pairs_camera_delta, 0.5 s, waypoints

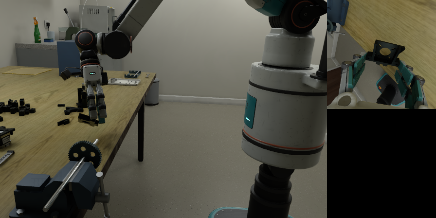R -208 24 849, 18 96 -19, -26 24 94, 81. Camera 362, 4 -95 -30

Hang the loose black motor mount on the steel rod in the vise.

position x=+49 y=+30 z=-84 rotation rx=-18.5 ry=-37.8 rz=+21.4 grip=-8
